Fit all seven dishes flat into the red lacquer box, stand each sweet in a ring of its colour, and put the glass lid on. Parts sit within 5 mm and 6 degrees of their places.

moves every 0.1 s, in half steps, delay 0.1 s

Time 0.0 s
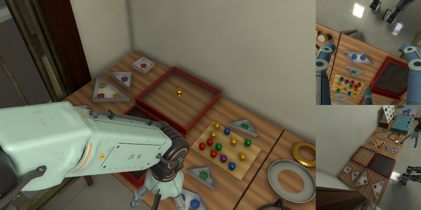C548 R501668315500600499431500573142t500418647i571541647m429541647e452547274

hold
B501502501
B505505502
B509511504
B514517506
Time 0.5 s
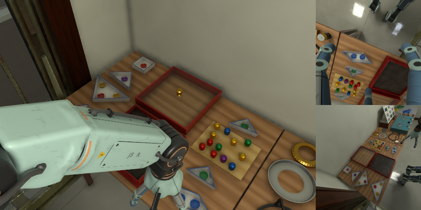C548 R501668317500600500431500572142t500418647i571541647m429541647e452547275

B518522508
B522526509
B525530511
B527532512
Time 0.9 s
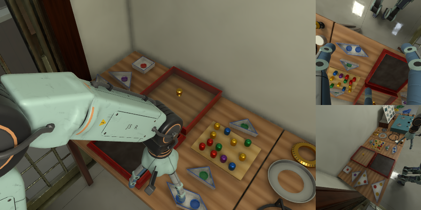C548 R499668332500600500429500571142t500418647i571541647m429541647e450547287

B529535513
B529536513
B529536513
B530536513
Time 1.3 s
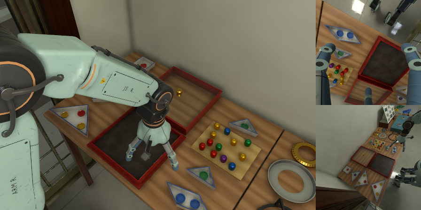C548 R494668354500600499426500568142t500418647i571541647m429541647e448547307

B529534512
B526532511
B524530511
B521526510
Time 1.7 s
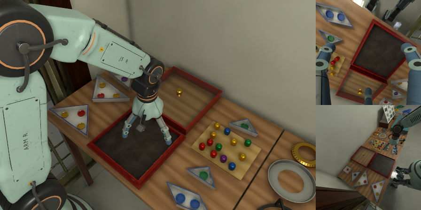C548 R489668376500600499424500565142t500418647i571541647m429541647e445547327

B518521508
B514516506
B509511504
B504505502
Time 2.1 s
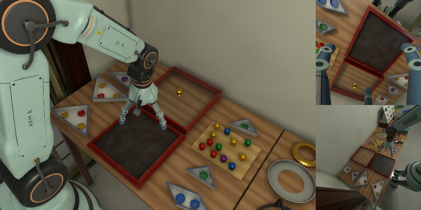C548 R486668388500600499423500563142t500418647i571541647m429541647e442547339

hold
hold
hold
hold
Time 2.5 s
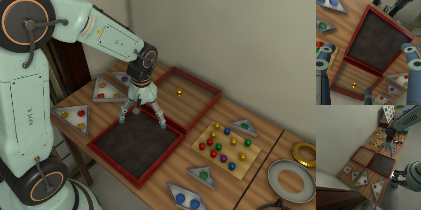C548 R486668389500600499422500563142t500418647i571541647m429541647e442547341

R496500504t500501500i499500500m501500500
R487500515500496500500t500512500i490494500m510494500
R472500532500492500500
R450500560500486500500t500511499i491495499m509495499
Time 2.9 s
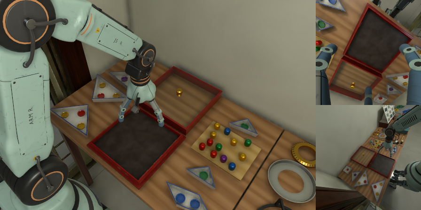C548 R484668391500600499421500562134t500425647i565537647m435537647e442547341

R433500581500480500500t500507499i491495499m509495499
R426500591500476500500t500506500i490495500m510495500
R420500596500476502500t500505500i490494500m510494500
R418500596502476502500t500505500i489494500m511494500
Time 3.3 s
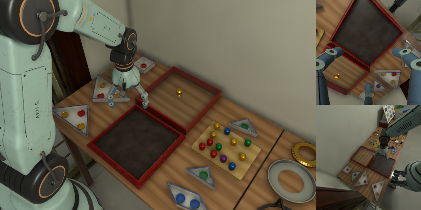C548 R470668408501600498413501549110t500435647i553531647m447531647e441549347

R419500598502476502500t500507500i490494500m510494500
R421500598502476502500t500508500i490494500m510494500
R419500598502476502500t500509500i490494500m510494500
R419500598502476500500t500509500i490494500m510494500
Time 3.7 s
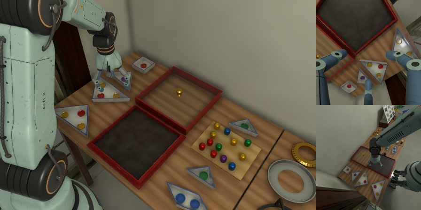C548 R452668429500600499405501533086t500444647i541524647m459524647e439553359

R419500600500476500500t500509500i490494500m510494500
R419500598500476502500t500510500i490494500m510494500
R420502596502476502500t500512500i490494500m510494500
R424510591502478502500t500512500i489494500m511494500
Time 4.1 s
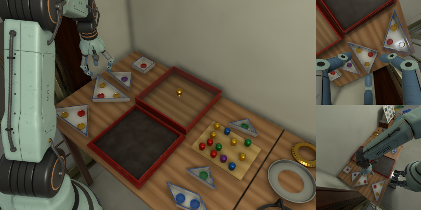C548 R435668451501600498401501515060t500455647i530517647m470517647e434561374

R428524587502480502500t500512500i491495500m509495500
R446550566502484500500t500512500i495497500m505497500
R465572545502488500500t500512500i497498500m503498500
R478582528t500503499i495497498m505497498
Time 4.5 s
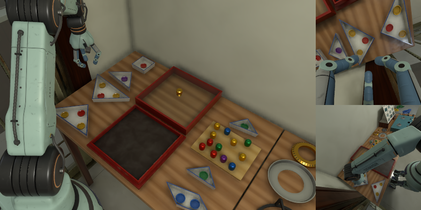C548 R421675467501600498400501501035t500471647i521512647m479512647e427572389

R487580519502496502500t500510496i484491493m516491493
R493574511t500503499i496498498m504498498
R496570506t500510497i491495496m509495496
R496566504t500499503i508505504m492505504
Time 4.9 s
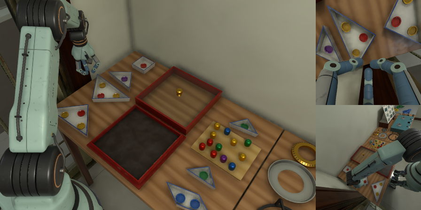C548 R418692471500600499400500498016t500479644i511507643m489507643e425583397

R498562504500498500500t500499501i501501501m499501501
R500560502t500496503i508505504m492505504
R500556500
R500550500t500499501
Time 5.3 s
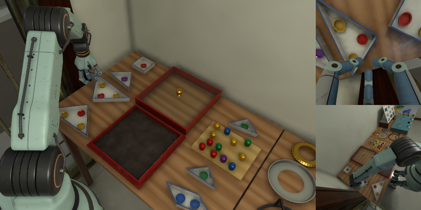C548 R418706471500600499400500497023t500478646i516509646m484509646e425590402

R500542500
R500522500i501500500m499500500
hold
hold
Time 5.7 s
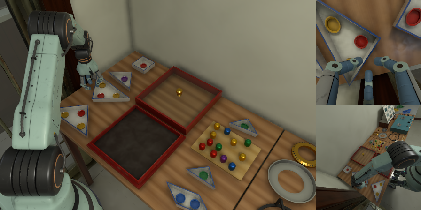C548 R418713471500600499400500497028t500478647i519511647m481511647e424595405

hold
hold
R500514502t500506500i495497500m505497500
R500526502
R500532502t500506500i495497500m505497500
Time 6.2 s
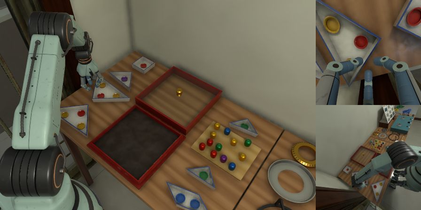C548 R418715471500600499400500497023t500481647i517510647m483510647e424596405

R500532500t500506500i495497500m505497500
R500526500t500506500i495497500m505497500
R500518500502500500500t500506500i495497500m505497500
R500510500t500506499i495497499m505497499
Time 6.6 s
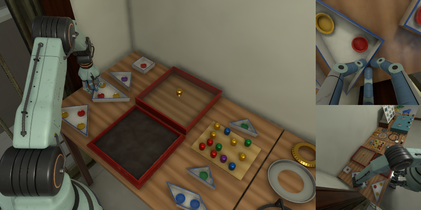C548 R418721472500600499400500497009t500488647i511506647m489506647e424600407

Rt500500499i495497499m505497499
Ri495497499m501499499
Ri495496499
Rt500512495i488492492m513492492
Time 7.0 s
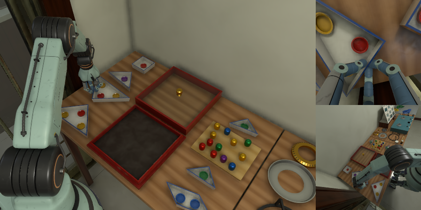C548 R418722472500600500400500497005t500488647i507505647m492505647e424601407

Rt500523487i477486480m525485481
Rt500530481i469482469m532481470
R500496500i470482470m531482471
R500478500500500496500
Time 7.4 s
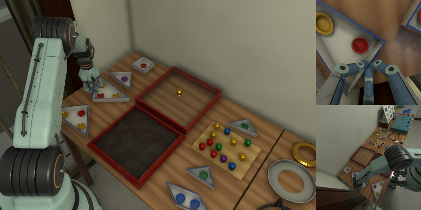C548 R418722472500600500400500497000t500491646i505504646m494504645e424601407

R500458498499502492500i471481471
R505434490501510490500m530481472
R513418481501520488500
R524432464501536492500
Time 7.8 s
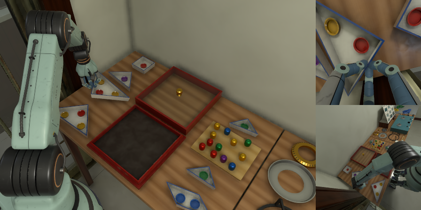C548 R419711470506600500400506503000t500491646i504504646m495505645e423595404

R533458450504550498500
R540482443504558502500
R542494441502560504500
R542498439500560506500
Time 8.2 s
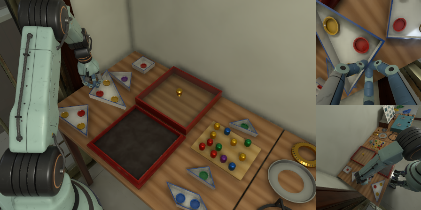C548 R426703459507600500408506540000t500491646i504504646m495505645e427582397

R542498439500560504500
R540498439500560504500
R540498441500560506500
R542500439498562506500
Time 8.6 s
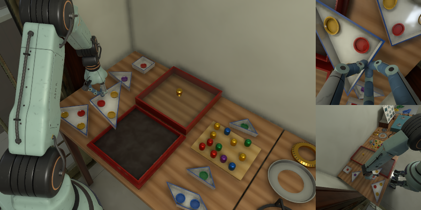C548 R435703446503600499435502576000t500491646i504504646m495505645e433575390

R544500439498562504500
R542498441498560504500
R540498439496560504500
R542498439496560504500
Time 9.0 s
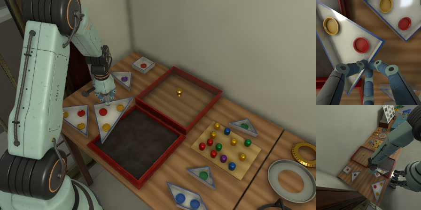C548 R444703433498600499476500597000t500491646i504504646m495505645e439570384

R542498441496560506500
R540500439494560506500
R540500439494560504500
R540500439492560505500
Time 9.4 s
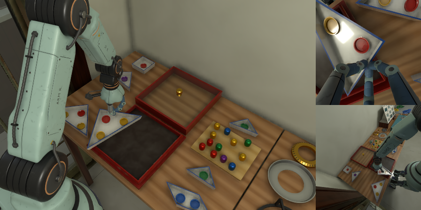C548 R452703419493600499522503598000t500491646i504504646m495505645e445566378

R542498441492560507500
R542498439492560507500
R542498439492560505500
R542498439490560505500
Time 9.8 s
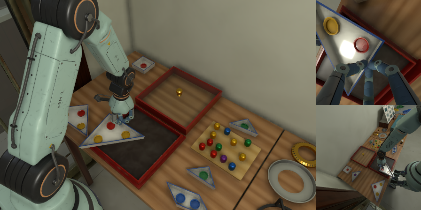C548 R461703406489599499563508578000t500491646i504504646m495505645e451563372

R540500441490560505500
R540500441490558505500
R542500441488558505500
R538504445488554505500
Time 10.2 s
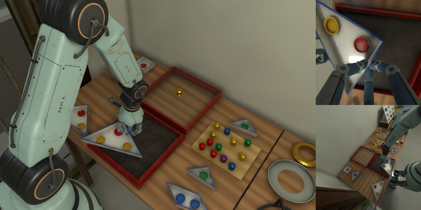C548 R470703393485599498590515542000t500491646i504504646m495505645e457562366

R533508452490548505500
R522518466494532502500
R513524481496520502500
R505516492
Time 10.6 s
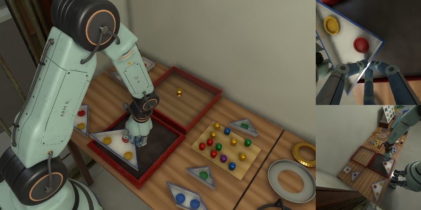C548 R476706384482598498598519511000t500491646i504504646m495505645e463563363

hold
hold
R500500500
R500502500498500502500
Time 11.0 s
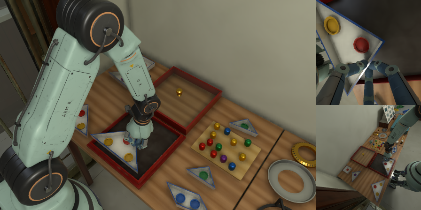C548 R476708384481598498598519509000t500491646i504504646m495505645e465564364

R500506496494502502500
R498512494490504503500
R498514496
R498514498
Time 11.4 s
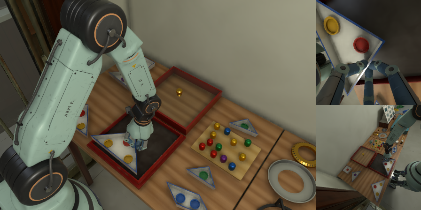C548 R476710383480598494598520506000t500491646i504504646m495505645e466566365

R500518498
R500522500
R500524500
R500524500
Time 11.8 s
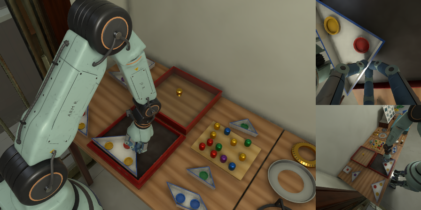C548 R476714382480598494598520506000t500491646i504504646m495505645e469569368

R500518500
R500514498
hold
R498502500
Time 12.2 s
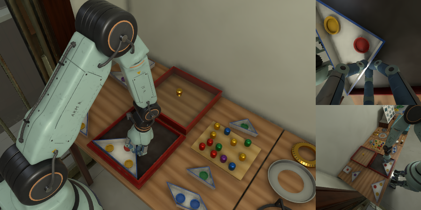C548 R476718382480598494598520506000t500491646i504504646m495505645e471573370

hold
hold
R502500500t500521487i477485480m524485481
R502502500t500508496i491494494m509494494
R500500500t500499500i501501500m499501500
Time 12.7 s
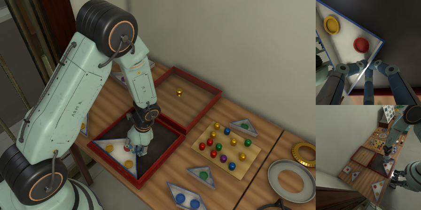C548 R476719382480598494598520506000t500491646i505504646m495504645e471573371

Rt500497500i503502500m497502500
Rt500495500i504503500m496503500
R500496498t500488499i511505500m490505500
R502482498t500490500i511505501m490505501
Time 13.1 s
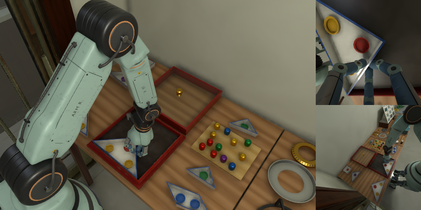C548 R476718382480598494598521506008t500486647i508507646m491507645e471573371

R510468497500500498500t500494500
R537462487500500496500m495501501
R569464477502498494500
R594476469504498494500i501500500
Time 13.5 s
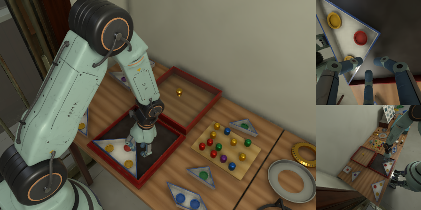C548 R481712380482598494598519507027t500478647i518511647m482511646e469569366

R604490467501496492500
R608498466501496490500
R610500464501498490500
R610502462503498492500
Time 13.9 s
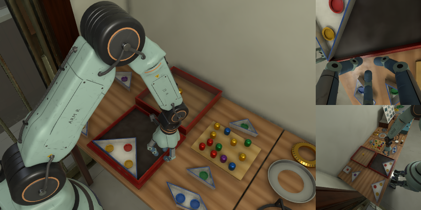C548 R504710373487599496599513509028t500478647i519511647m481510647e476569359

R612500462503498490500
R610500466501498490500
R608500466501496490500
R602504467501496490500
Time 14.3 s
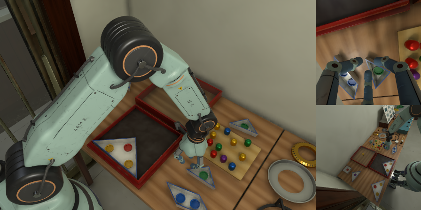C548 R528710365493600498599507511028t500478647i519511647m481510647e485574353

R592508470501498492500
R565514479502498494500
R539516487
R518510495500500496500
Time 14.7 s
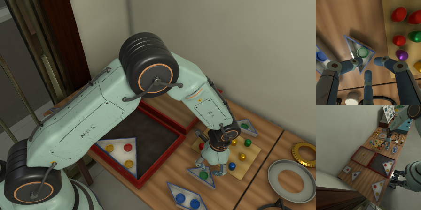C548 R545712360498600499599502513028t500478647i519511647m481510647e493580349

hold
hold
hold
R500514500t500505500i495497500m504498500
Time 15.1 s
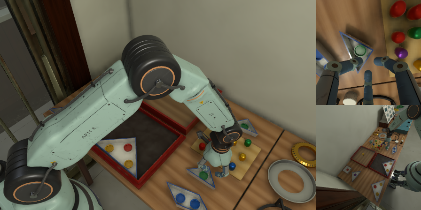C548 R547713359499600499599501513028t500478647i519511647m481510647e495582348

R500528498
R500534498t500505500i495497500m505498500
R500532498t500505500i495497500m505498500
R500526500t500505500i495497500m505498500
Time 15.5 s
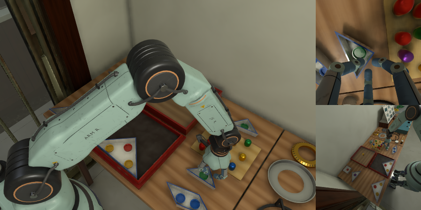C548 R547718359499600499599501513018t500483647i514508647m485509647e497585349

R498518500t500505500i495497500m505497500
Rt500505500i495497500m505497500
R500502500t500505500i495497500m505497500
Rt500500499i499499500m505497500
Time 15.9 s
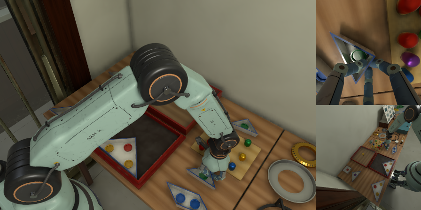C548 R546721359499600499599501513006t500489647i509506648m490506647e498587349

Ri500499499m505496499
Rt500512494i486491490m513492491
Rt500523488i474484480m524485480
Rt500530481i466480469m531481469
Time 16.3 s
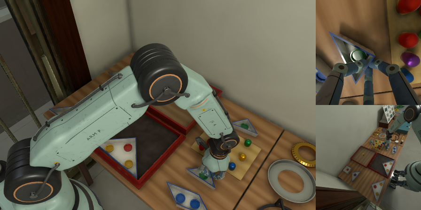C548 R547722359499600499599501513001t500489646i507504646m495504647e498587349

R500496500
R500478500500500502500t500527482
R498458500500498506500
R484434505499488510500
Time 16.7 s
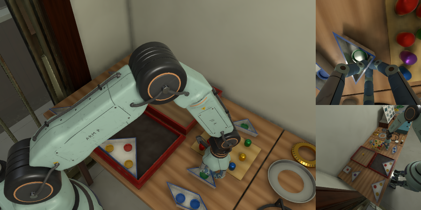C548 R546718359498600499599502513000t500491646i505504646m495504646e498586349

R467422510499476512500
R441440516499460508500
R421468521500446504500
R412488526500440502500
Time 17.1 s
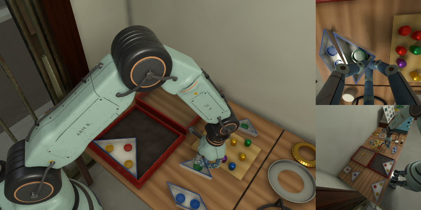C548 R537705362492600497593508535000t500491646i505504646m495504646e490576349

R411496524500438500500
R411500524500438500500
R411500524500438500500
R409500524500436500500
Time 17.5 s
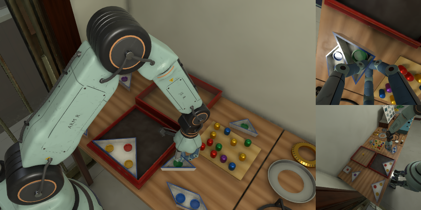C548 R518704367495600494567508574000t500491646i505504646m495504646e480568353

R411500524498438500500
R408500526498438500500
R410500526498438502500
R417502522496442502500
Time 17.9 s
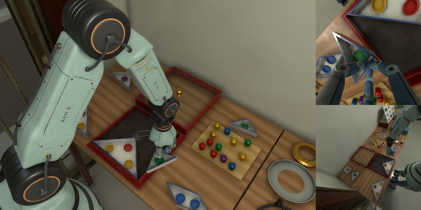C548 R498704372499600492526508596000t500491646i505504646m495504646e469563357

R429510519496450502500
R451518513498466502500
R470524508500480502500
R486518505500490502500
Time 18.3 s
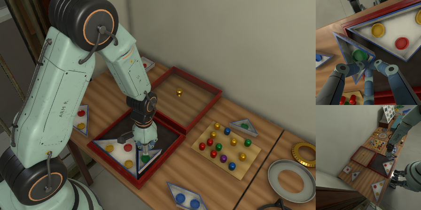C548 R485707376501599490493510599000t500491646i505504646m495504646e463562362

hold
hold
hold
hold
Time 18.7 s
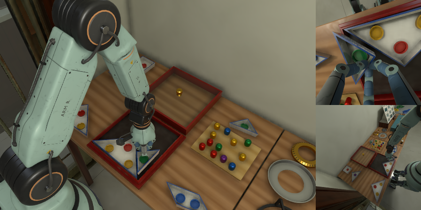C548 R484709376500599490490510599000t500491646i505504646m495504646e464564364

R500508500500502498500
R500518498498502498500
R500524498
R500526500
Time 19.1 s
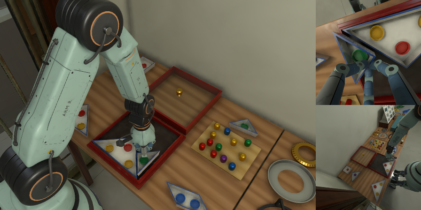C548 R484711376501599489491511599000t500491646i505504646m495504646e465565365

R500526500
R500524498
R500518498
R500516498
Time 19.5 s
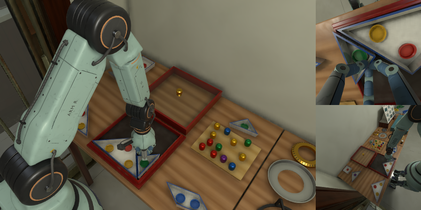C548 R484717376501599489491511599000t500491646i505504646m495504646e468569368

hold
hold
R500500500
hold
Rt500521487i475485479m524485479
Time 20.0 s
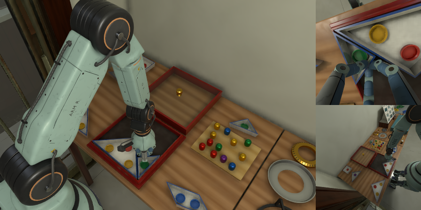C548 R484718376501599489491511599000t500491646i505504646m495504646e469571370

R500500500t500507496i491494494m509494494
R498502500t500499500i501500500m499500500
Rt500497500i503501500m498501500
R500498500t500496500i504502500m496502500
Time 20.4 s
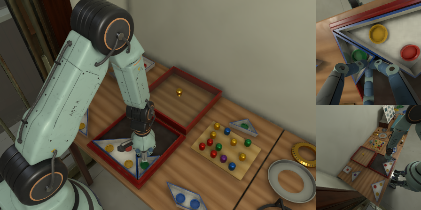C548 R484719376501599489491511599002t500489647i506505646m494505646e469571370

Rt500487500i511506500m489506500
R500496500t500487499i511505500m488506500
R498482502t500493500m491504500
R495466510500494500500i506503501
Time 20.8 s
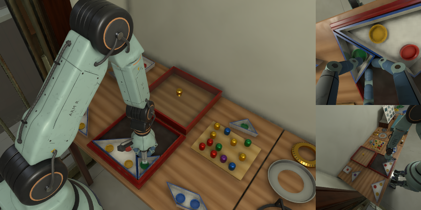C548 R484718376501599489491511599024t500477646i516510646m484510646e469571369

R485460541500476502500t500502500
R475464576502458504500i501500500
R467480599502444506500t500501500
R463492609503438508500
